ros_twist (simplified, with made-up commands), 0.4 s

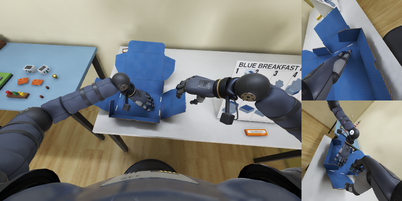R 391 -149 202, 21 9 -97, 48 86 19, 40, tips 15 19 125, 21 75 125, 4 75 125, -13 75 122, -27 76 109. L 452 75 28, 2 32 -95, -17 93 32, 26, tips 56 -104 74, 27 -143 97, 2 -147 108, -17 -145 97, -40 -123 85. Base. Head -1 58. Camera 115 1 636, 53 -1 -85, -2 -100 0

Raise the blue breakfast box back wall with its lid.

right_twist: {linear: {x: 0.000, y: 0.000, z: 0.000}, angular: {x: 0.00, y: 0.00, z: 0.00}}
right_gripper: {position: 0.040}
right_thumb: {thumb_x: 0.000, thumb_y: 0.000, thumb_z: 0.000}
right_index: {index_x: 0.000, index_y: 0.000, index_z: 0.000}
right_middle: {middle_x: 0.000, middle_y: 0.000, middle_z: 0.000}
right_ring: {ring_x: 0.000, ring_y: 0.000, ring_z: 0.000}
right_little: {little_x: 0.000, little_y: 0.000, little_z: 0.000}
left_twist: {linear: {x: 0.002, y: -0.062, z: 0.000}, angular: {x: 0.02, y: 0.01, z: 0.09}}
left_gripper: {position: 0.025}
left_thumb: {thumb_x: 0.000, thumb_y: 0.000, thumb_z: 0.000}
left_index: {index_x: 0.000, index_y: 0.000, index_z: 0.000}
left_middle: {middle_x: 0.003, middle_y: -0.009, middle_z: -0.009}
left_ring: {ring_x: 0.000, ring_y: 0.000, ring_z: 0.000}
left_little: {little_x: 0.000, little_y: 0.000, little_z: 0.000}
cmd_vel: {linear: {x: 0.000, y: 0.000}, angular: {z: 0.000}}
head: {pan: 0.00, tilt: 0.00}
